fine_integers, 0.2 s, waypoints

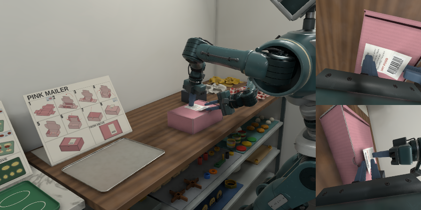R 442 -22 878, 94 12 -33, 34 -2 94, 14. L 544 -25 873, 21 -2 -98, -97 8 -21, 0. Base. Camera -240 1124 1340, 63 -71 -32, -76 -65 -4
44245,-2213,87808,14348,15252,11449,1409,54420,-2506,87276,-20269,22034,-2340,0,0,0,0

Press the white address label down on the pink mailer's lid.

43017,-2086,88012,14390,15273,11446,1414,54427,-2498,86486,-20295,22059,-2314,59,-2,-5,-1
